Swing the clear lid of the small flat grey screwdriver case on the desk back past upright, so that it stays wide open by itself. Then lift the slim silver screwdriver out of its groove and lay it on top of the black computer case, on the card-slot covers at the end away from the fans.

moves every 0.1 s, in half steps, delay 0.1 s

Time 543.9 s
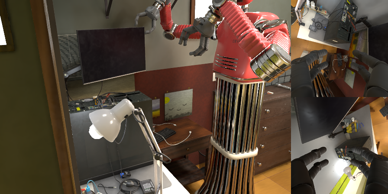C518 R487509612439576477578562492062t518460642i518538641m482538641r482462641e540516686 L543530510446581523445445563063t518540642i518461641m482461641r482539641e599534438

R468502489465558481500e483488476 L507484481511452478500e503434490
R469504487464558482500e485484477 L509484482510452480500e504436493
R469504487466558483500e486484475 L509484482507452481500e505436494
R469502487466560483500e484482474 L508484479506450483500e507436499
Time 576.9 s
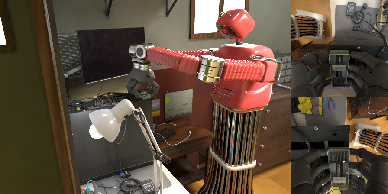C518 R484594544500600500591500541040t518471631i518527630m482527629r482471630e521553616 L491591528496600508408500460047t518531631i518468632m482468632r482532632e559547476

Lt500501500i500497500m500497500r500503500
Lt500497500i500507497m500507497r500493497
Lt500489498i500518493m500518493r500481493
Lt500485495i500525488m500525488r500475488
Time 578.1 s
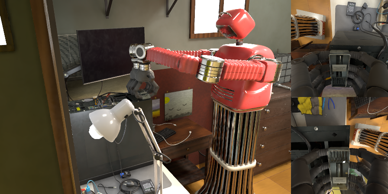C518 R484594544500600500591500541040t518471631i518527630m482527629r482471630e521553616 L491592528496600508409500460040t518528632i518472631m482473631r482528631e559547476

Rt500515493m500477490
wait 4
L503494499
hold
hold
hold
L502494501503500495500
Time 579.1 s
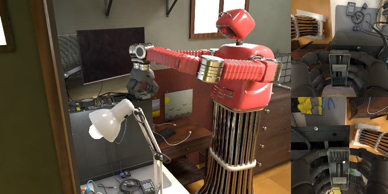C518 R484594544500600500591500541040t518471631i518527630m482527629r482471630e521553616 L491591528496600508409500460040t518528632i518472631m482473631r482528631e559547476

L502494501505500489500
L502494501506500487500
L502494501506500487500
L501494498506500487500
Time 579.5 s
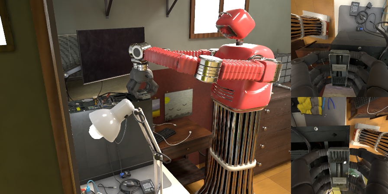C518 R484594545501600500591500541040t518471631i518527630m482527629r482471630e521553616 L491591528504599511409508460040t518528632i518472631m482472632r482528631e558547479

L503492499506500487500
L501492498507500486500t500486494m500523488
R502498501 L500494500507500486500
Rt500516492i500478491m500478492r500526487 L500494500505500485500
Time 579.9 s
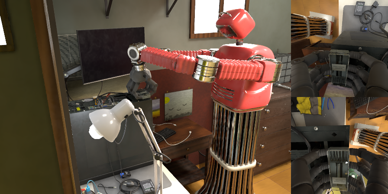C518 R485593544502600500591499541040t518471632i518527629m482527629r482471630e521553615 L491591528512598515410517460041t518528631i518471632m482471632r482527631e557547482

L503492499508500484500
L503492499508500484500t500487495i500524488m500525487r500480492
L501494498508500484500
L500494500508498484500
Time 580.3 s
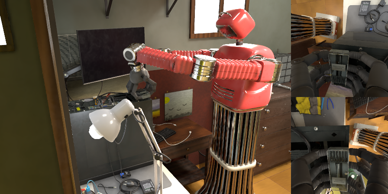C518 R485593545502600500591498541040t518470632i518527629m482527629r482470631e521553615 L491590528521596519412526461041t518527630i518470633m482470633r482527630e555548487

L502494501506498483500i500525486m500526485r500481493
L503494499506500487500
Rt501517490i500479492m500479493
Rm500481494r500527485
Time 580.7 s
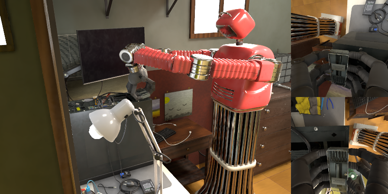C518 R485593545503600501591497541040t518470632i518527628m482525628r482470631e521552614 L491590528527594521414533462042t518527630i518470633m482470634r482527630e553548493

hold
hold
L503496499505498489500
L504498500506498483500t500488497i500526486m500527484r500481494
Re496504513 L508508502507500477500e486494578
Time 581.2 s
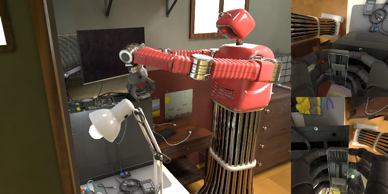C518 R485593545502600501591498541041t519470632i518527628m482525628r482470631e521552614 L491590528528593522414535462042t518528630i518470633m482470634r482526630e553548494

Ri500479494m500481496 L506504501508500479500e492492594
Rt499517490i500482496m500482497 L503494499505498489500t500487496i500525486m500525486r500479491
hold
hold
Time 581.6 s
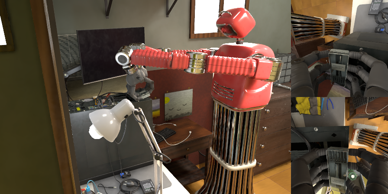C518 R484593545503600501591497541040t519470632i518525627m482525627r482469632e522552614 L491589528535590525417543464042t518528631i518470633m482470634r482527630e551546508

Rt501518489m500483498r500528483
hold
R504502497498498508500
R502500496496498513500
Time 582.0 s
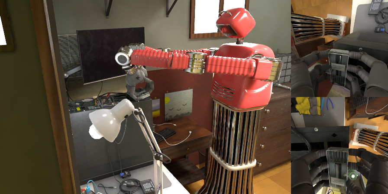C518 R484593545503600500592497540040t517470632i518526627m482525627r482470632e522552615 L490590528536590525417543464042t518528630i518470633m482470634r482526630e551546509

R501500498492498516500 L509498500503498495500
R501498498492498516500 Li500527485m500524489
R499498497496500513500
R501498498497500510500
